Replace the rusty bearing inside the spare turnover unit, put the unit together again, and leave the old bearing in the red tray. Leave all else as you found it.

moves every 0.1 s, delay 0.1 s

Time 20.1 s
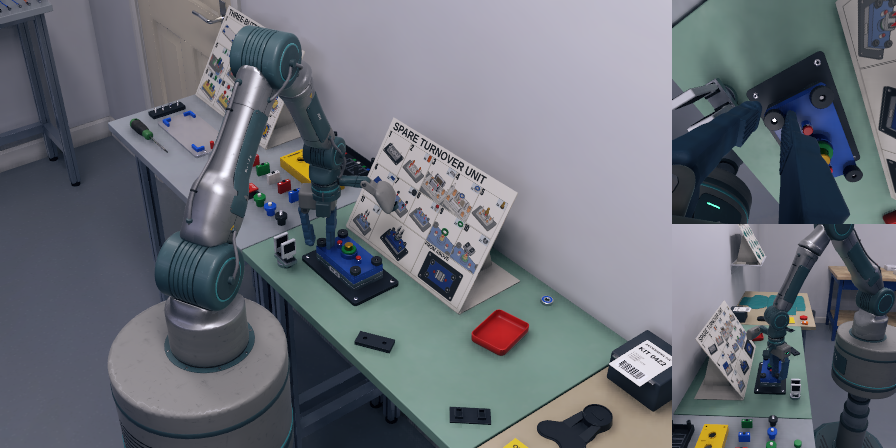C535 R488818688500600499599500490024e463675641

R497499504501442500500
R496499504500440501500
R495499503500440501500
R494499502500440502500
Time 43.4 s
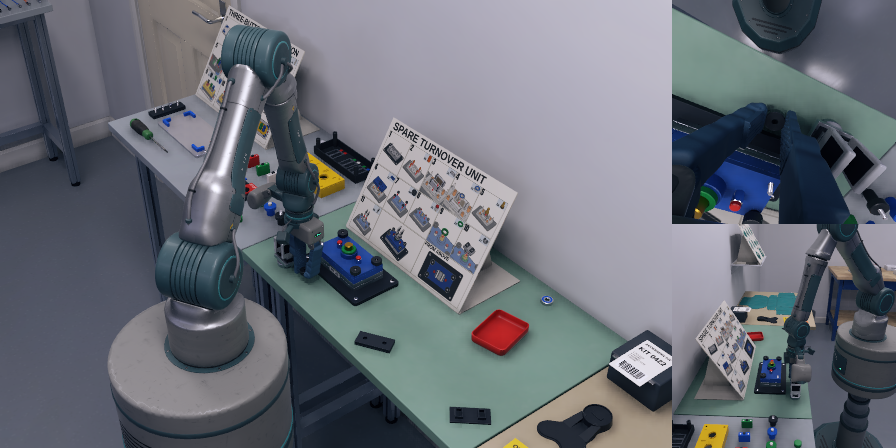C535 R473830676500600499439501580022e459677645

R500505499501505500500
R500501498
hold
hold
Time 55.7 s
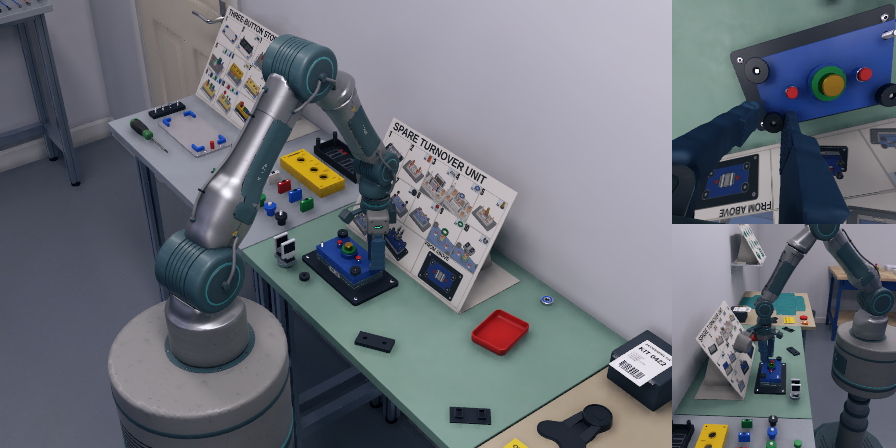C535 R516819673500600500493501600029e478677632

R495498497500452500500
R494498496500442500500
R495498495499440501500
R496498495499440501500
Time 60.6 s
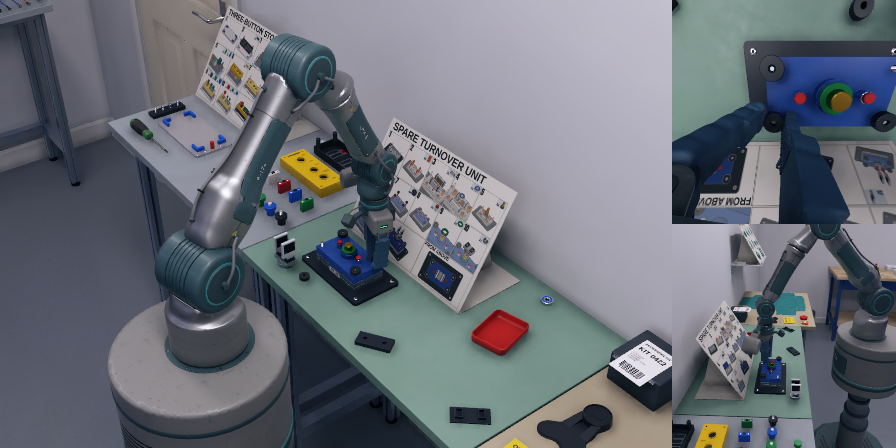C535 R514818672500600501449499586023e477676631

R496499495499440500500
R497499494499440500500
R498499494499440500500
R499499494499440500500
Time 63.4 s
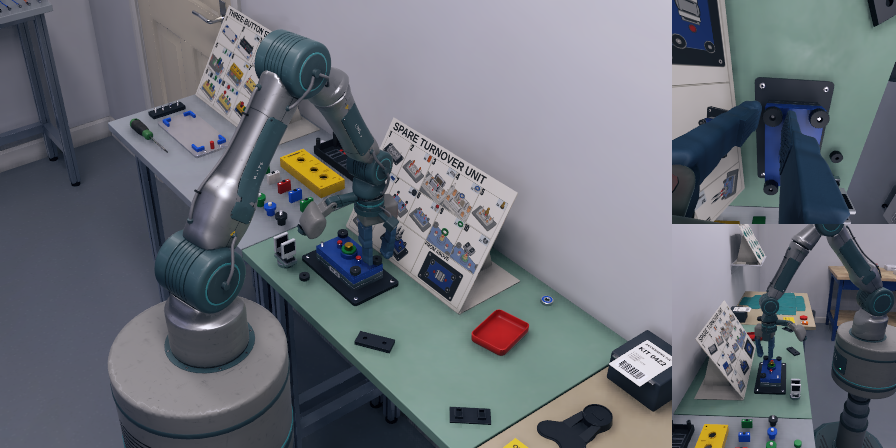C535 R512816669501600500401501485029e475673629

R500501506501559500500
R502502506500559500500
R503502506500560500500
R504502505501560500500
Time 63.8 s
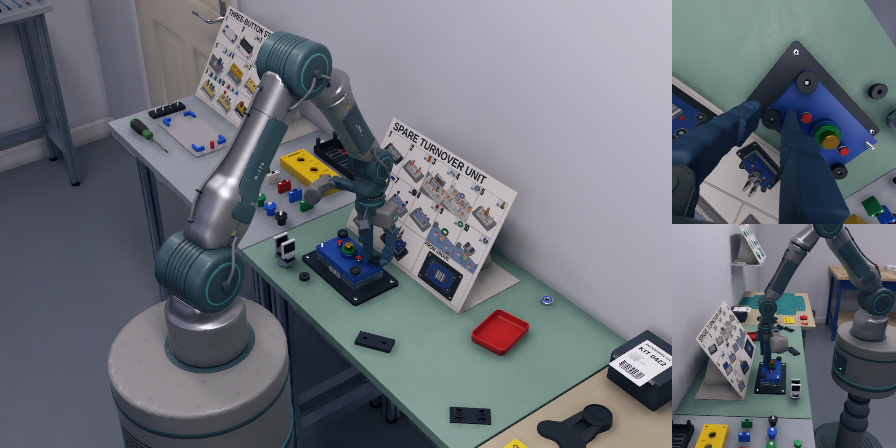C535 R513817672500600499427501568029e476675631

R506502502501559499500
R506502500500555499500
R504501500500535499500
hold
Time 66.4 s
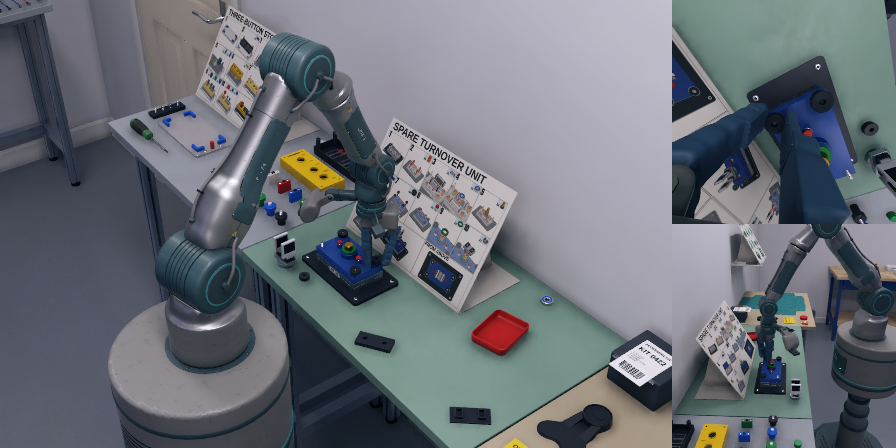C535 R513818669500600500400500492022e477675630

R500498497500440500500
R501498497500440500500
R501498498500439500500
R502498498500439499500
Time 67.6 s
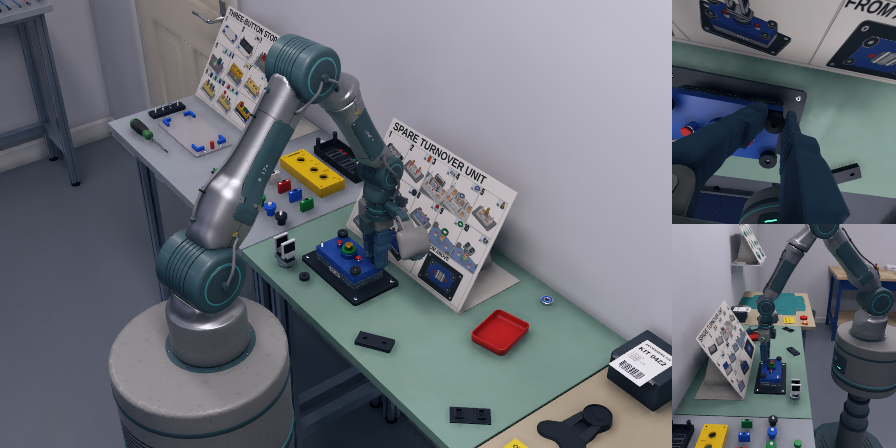C535 R518818668500600500548500413022e479675629

R496498498500500500510
R496498497500504500507
R494497496500524500500
R494496497501547500500
R493496498500558500500
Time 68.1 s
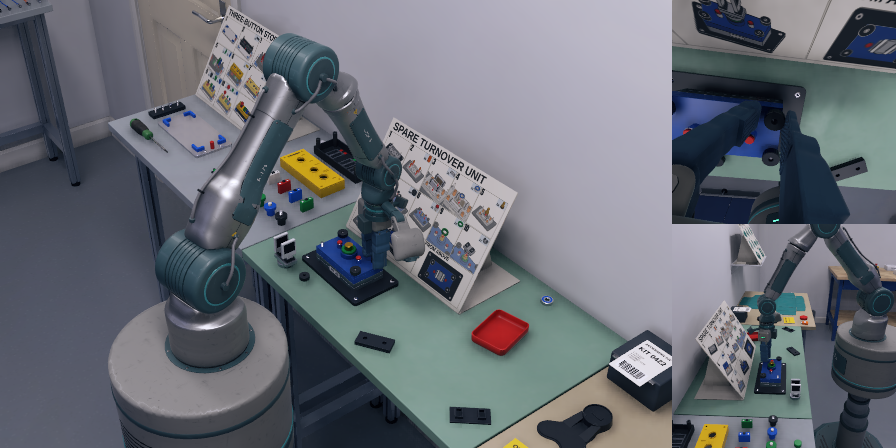C535 R516818667500600500526500403029e478674628

R493495500500560500500
R493495503500559500500
R493496503500559500500
R494498504500560500500
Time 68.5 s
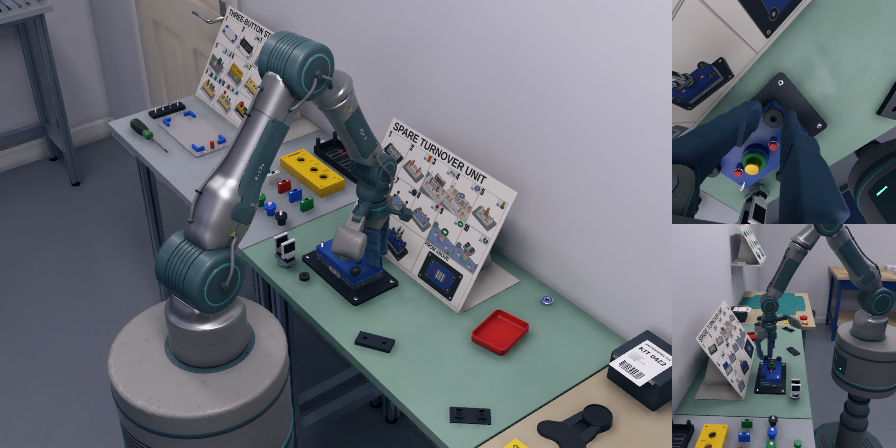C535 R514816667501600500441500419029e476673628

R495498505500560500500
R496499506500559500500
R498499507501559500500
R500500507501560500500
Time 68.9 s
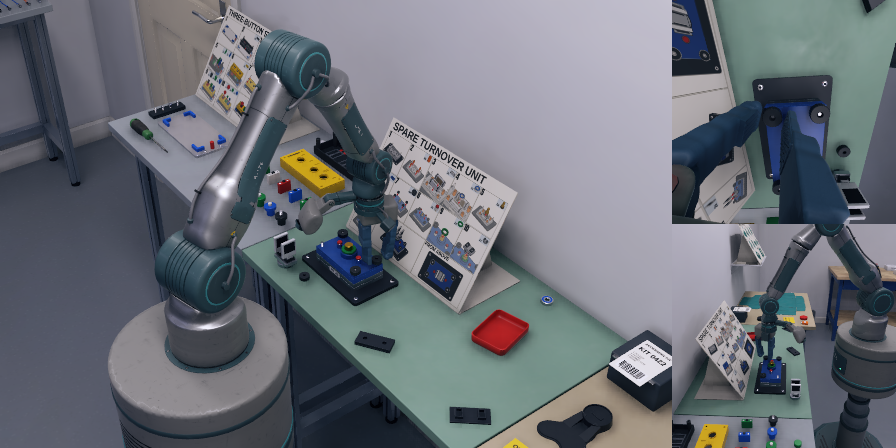C535 R512816670501600499400501496029e475673630

R502502506501560500500
R503503505500559500500
R505502505500559500500
R506502503501560499500
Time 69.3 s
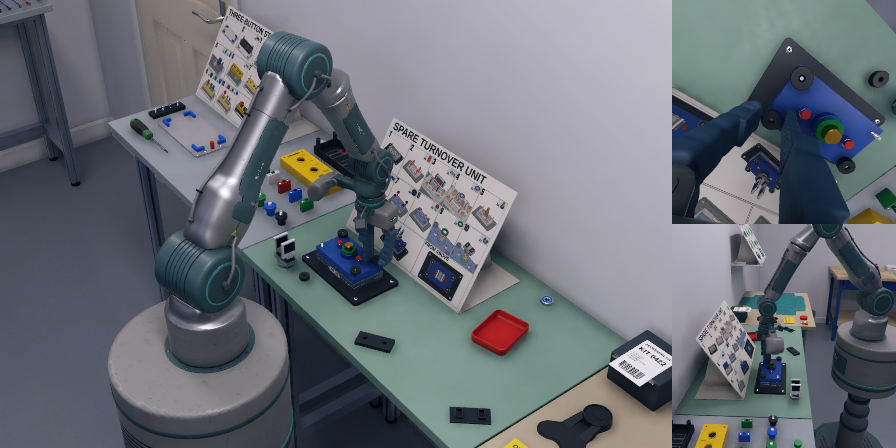C535 R513817673500600499434500575029e477676632

R505502500501556499500
R503500499500535499500
hold
hold
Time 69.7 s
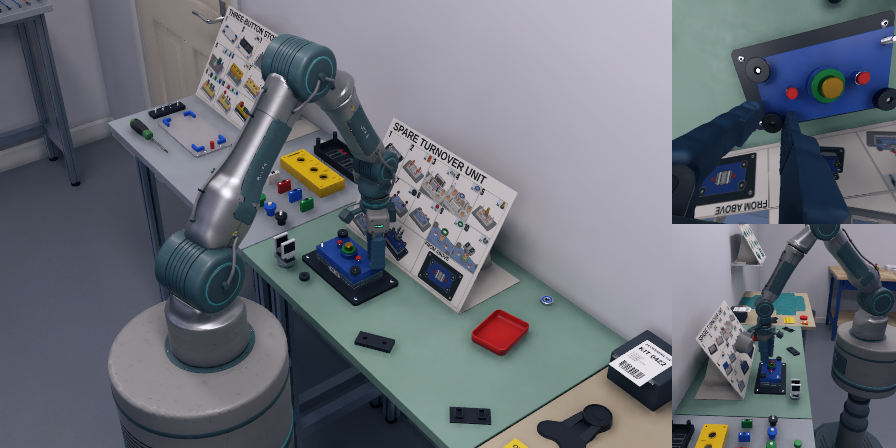C535 R515818673500600499494501600029e478676632

R500499499501499500500
hold
hold
R499499499500500500471
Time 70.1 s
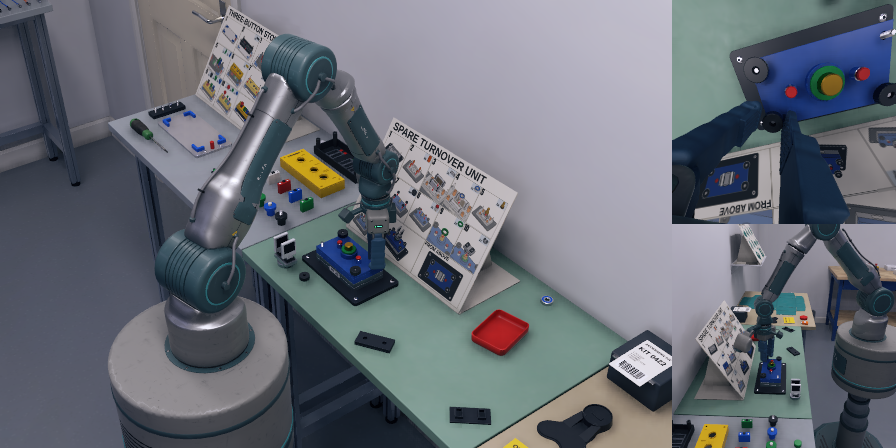C535 R516818673500600500493500600029e478676632

R499499499500496500500
R497498498500475500500
R495498497500453500500
R495498497500442500500
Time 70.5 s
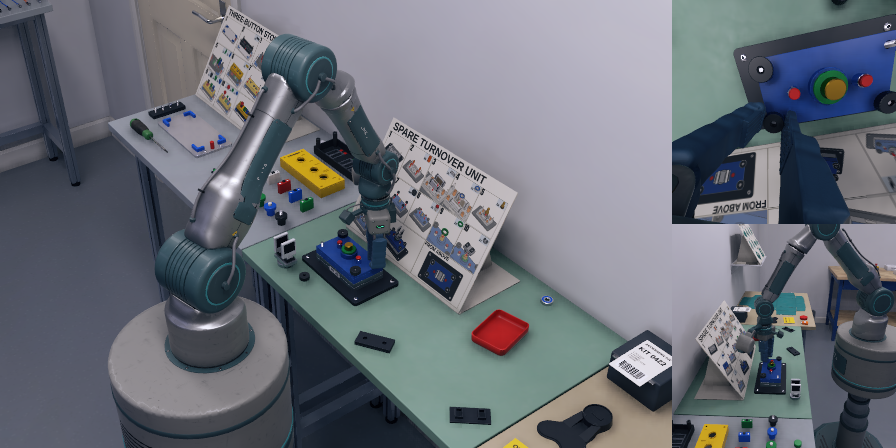C535 R515818673500600500469500595024e478676631

R495498496500440500500
R496498496500440500500
R497498495499440500500
R498498495499440500500
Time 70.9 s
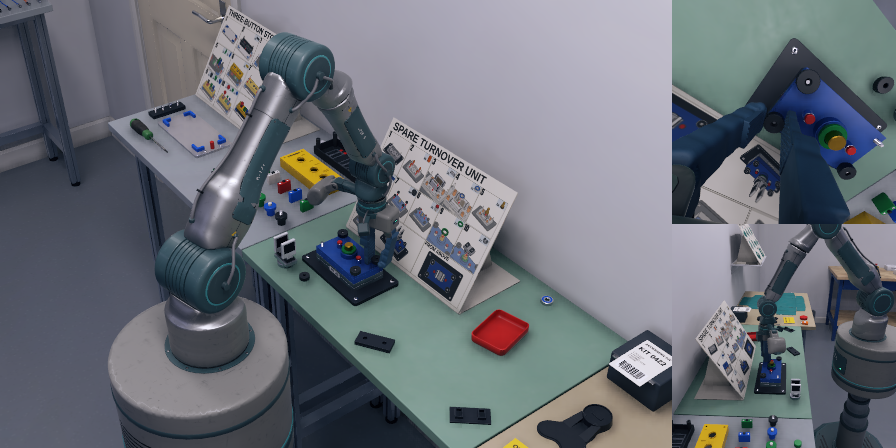C535 R513818671500600501407500536023e477675631

R499498495500440500500
R500498496500440500500
R501498496499440500500
R502498497499440499500
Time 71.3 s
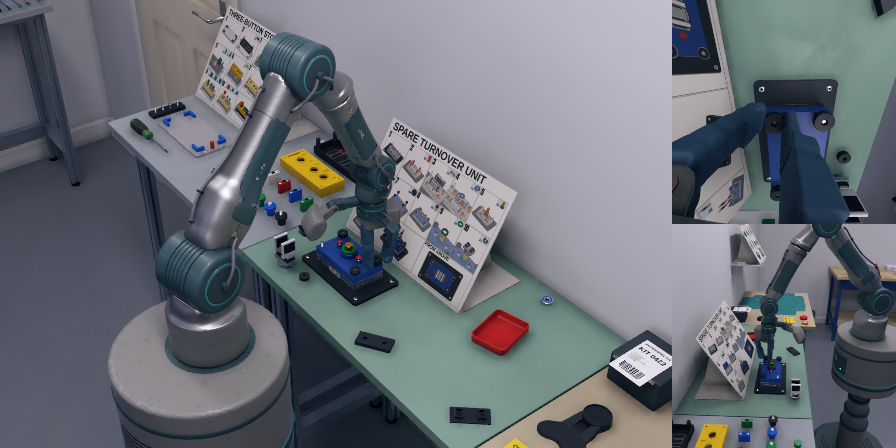C535 R514818668500600501414500449023e478674629

R502498498500440499500
R503498499500440500500
R503498500500440499500
R503498501500440499500
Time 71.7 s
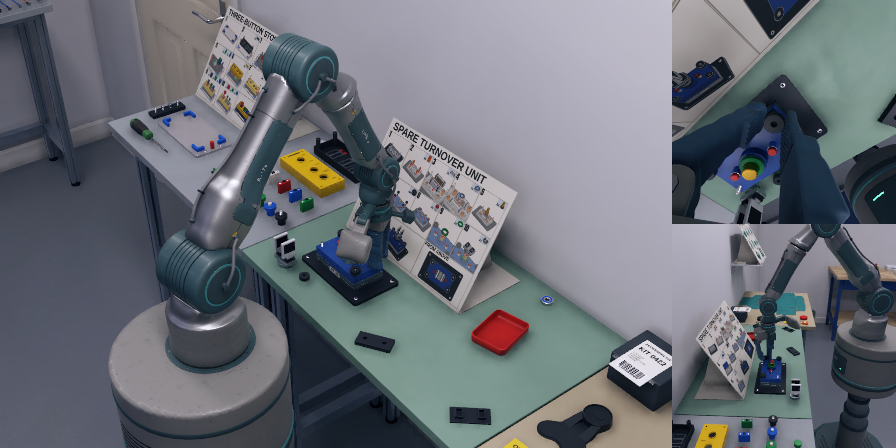C535 R516818667499600500486500401023e479675629

R502498502500444499500
R500498502500464500500
hold
hold
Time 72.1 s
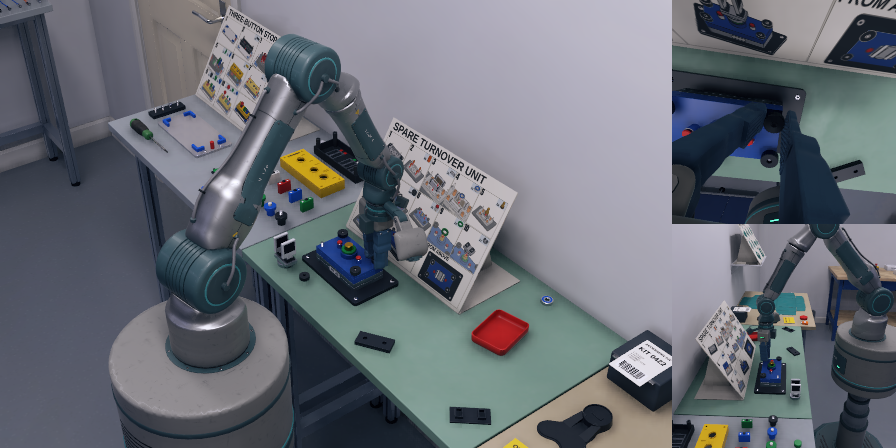C535 R518818667500600499549500413023e479675629

hold
R497498499500500500510
R497498498500504500506
R495497497500525500500
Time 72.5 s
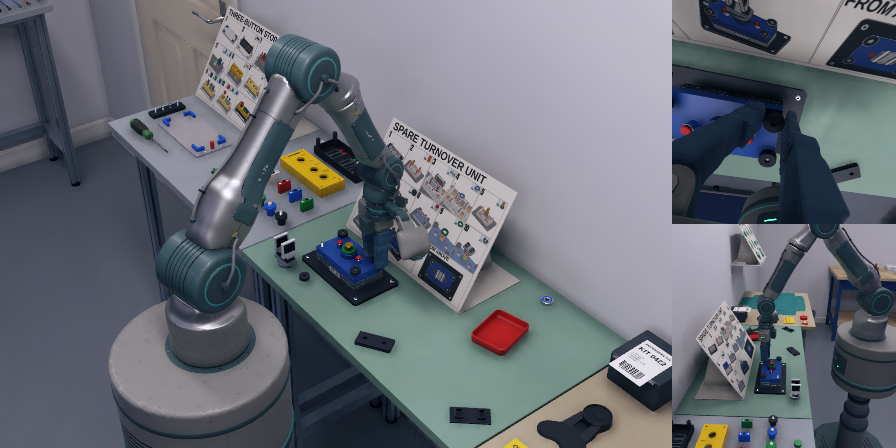C535 R518818667500600500547500412033e479675629

R493496497500547500500
R492495498500558499500
R492495500500560499500
R492496502500560500500
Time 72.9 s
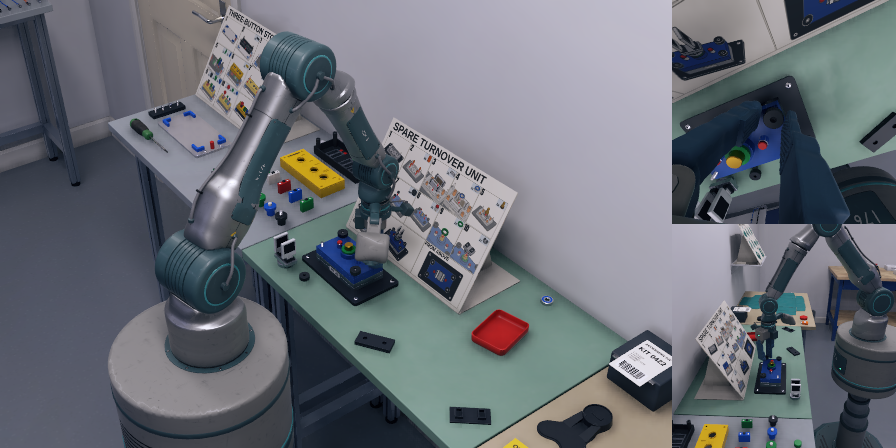C535 R515816667501600500471500404029e477673628

R493497503500560501500
R494498505500560500500
R495498506500560500500
R497499506500559500500
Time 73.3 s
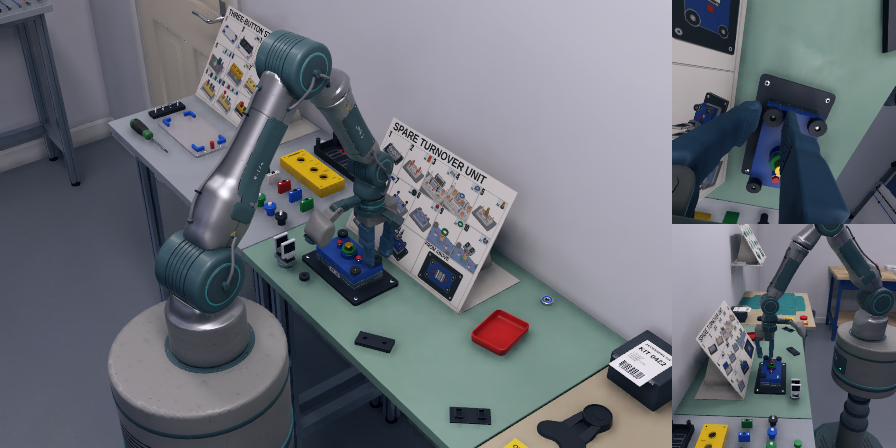C535 R512816669501600499407500464029e475673629

R499499506501559500500
R500500506501560500500
R501501506501560500500
R503502506500559500500
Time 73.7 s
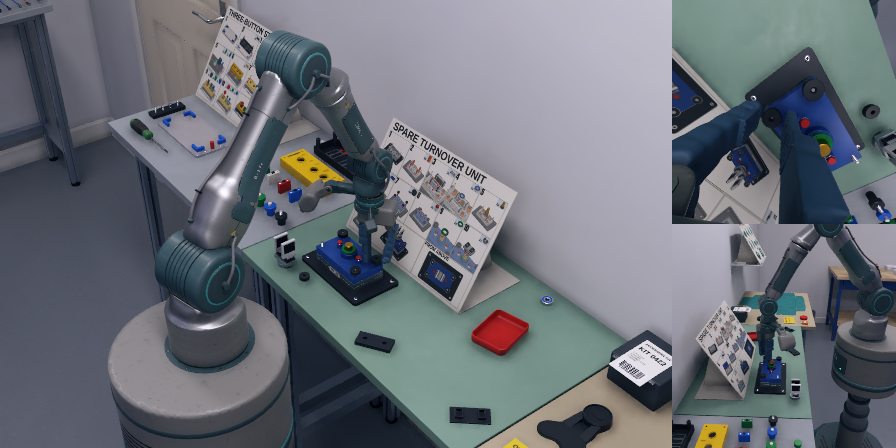C535 R513816672500600500413500550029e476674631

R505502505500559499500
R506502503500560499500
R505502500501556499500
R504500499501535499500
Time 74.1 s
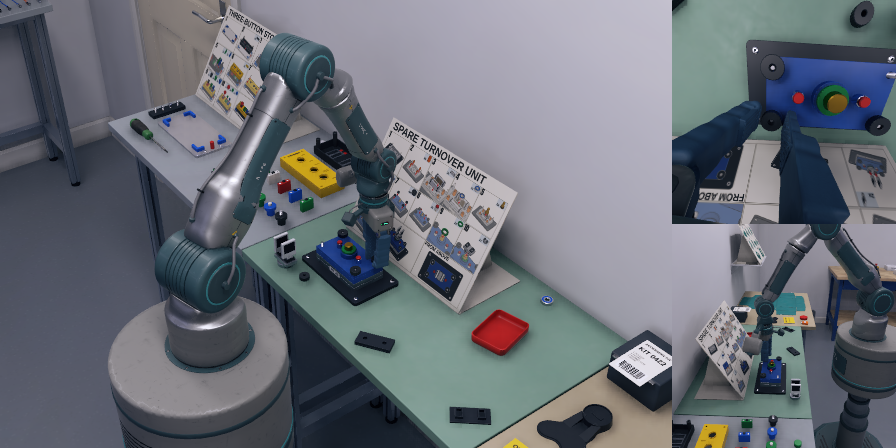C535 R515818673500600499483501599029e478676632

R501499499
hold
hold
R500499499500500500471
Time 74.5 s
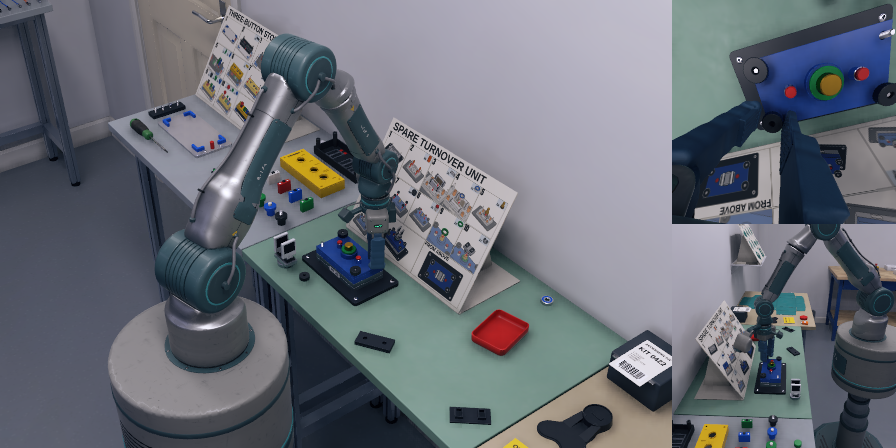C535 R515818673500600500493500600029e478676632

R499499498500496500500
R497499497500475500500
R495498497500452500500
R495498497500442501500
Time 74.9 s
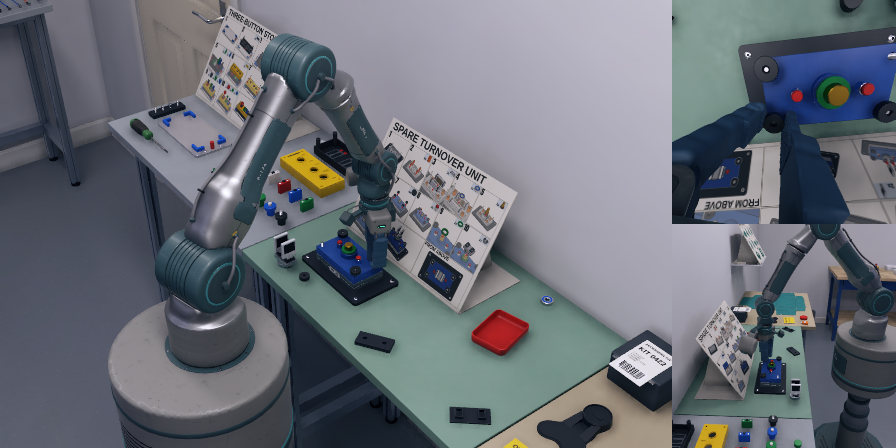C535 R515818672501600500459500591023e477676631

R495498497500440501500
R496498496500440500500
R497498496500440500500
R498498496499440500500
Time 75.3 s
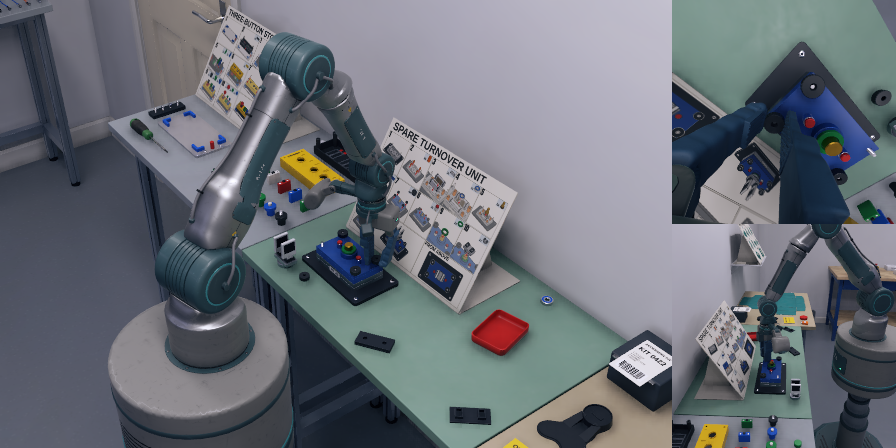C535 R513818670500600501403500525022e477675630

R499498496499440500500
R500498496500440500500
R501498496500440500500
R501498496500440499500
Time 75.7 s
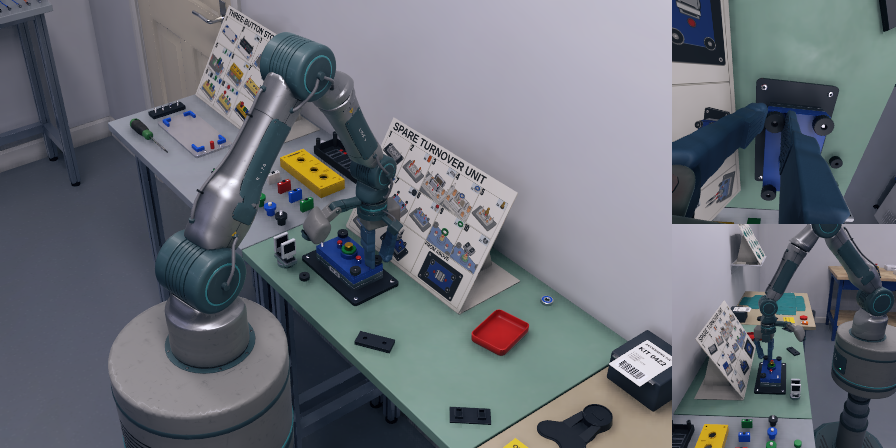C535 R514818668499600500420499440022e478675629

R502498497500440499500
R503498498500440499500
R503498499500440499500
R503498501501441500500
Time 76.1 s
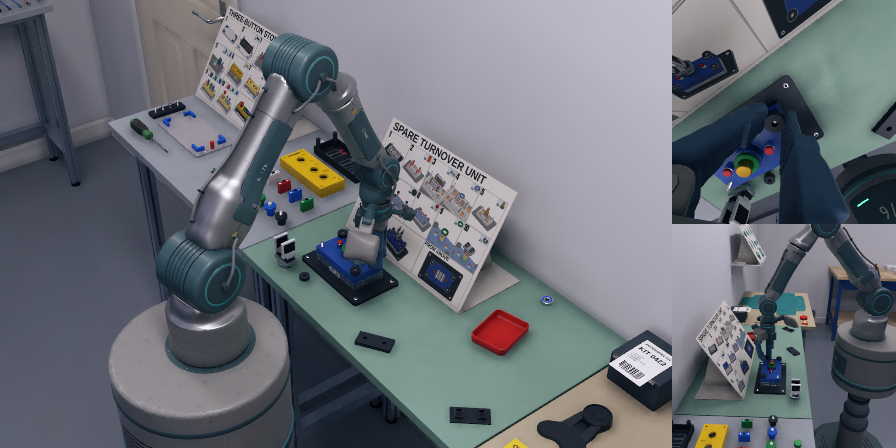C535 R516818667500600499498499400022e479675629

R503498502501445500500
R501498501501465500500
R499498501501487500500
hold
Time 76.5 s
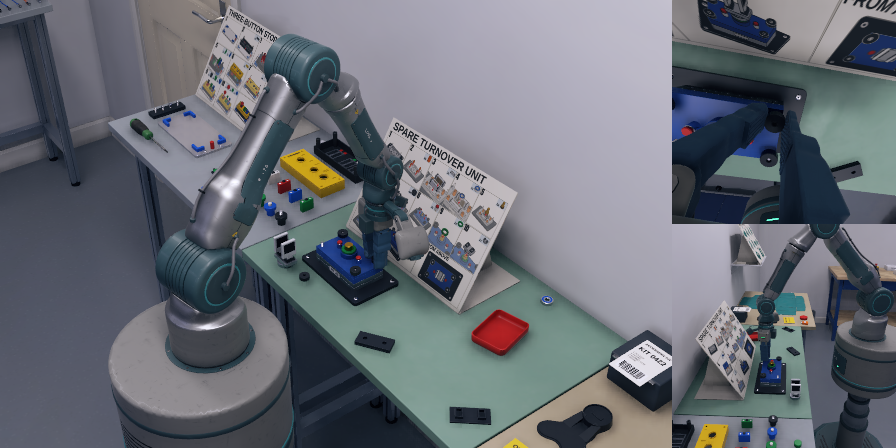C535 R518818668500600499549499413022e479675629

R497498500
R497498500501500500510
R498498499500500500507
R498498498500504500500
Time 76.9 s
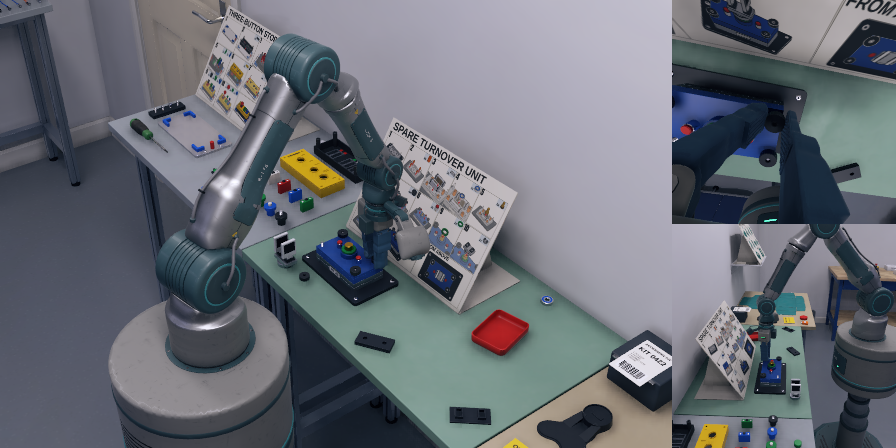C535 R517818667500600499549499413032e479675629

R496497498501525500500
R494496497501548500500
R492495498500559500500
R492496500500560500500
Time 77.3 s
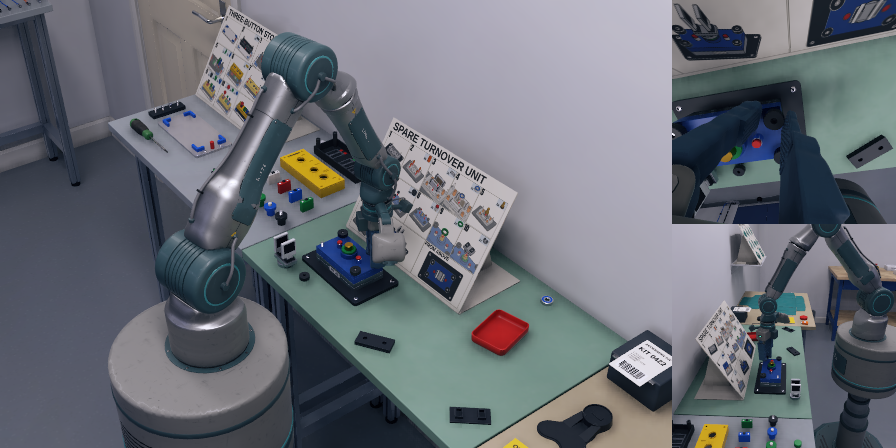C535 R515817667501600500492500400029e478674628

R492498502500560500500
R493499503500560500500
R494500504500559501500
R495501505500559501500
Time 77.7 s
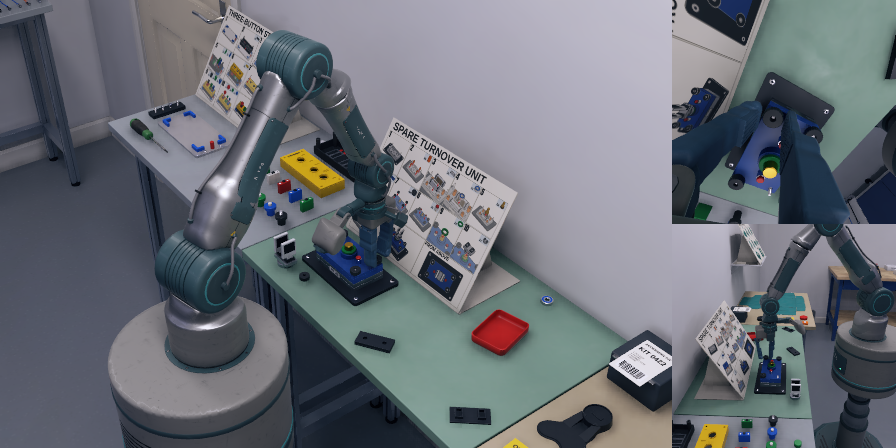C535 R513817668501600500417500444029e476673629

R498502506500560500500
R500502506500556500500
R500500504501534500500
R500499501501512500500
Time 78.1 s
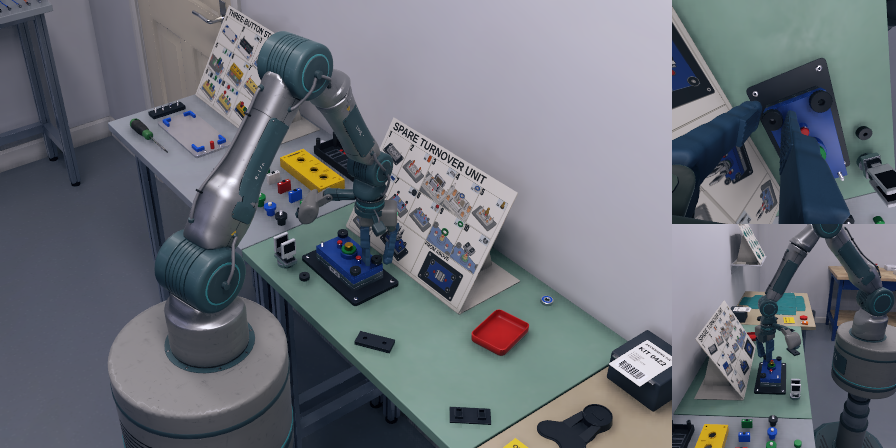C535 R513818671500600500401500515029e476675631

R499499499
hold
R499499499500499500471
R500499499
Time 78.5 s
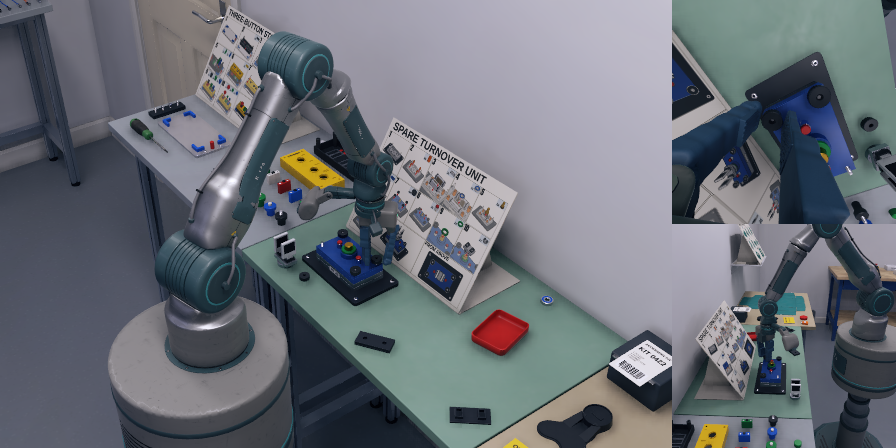C535 R513818671500600500401500516029e477675631

R500499499500496500500
R500498497500476500500
R499498494500455500500
R500498494500444500500
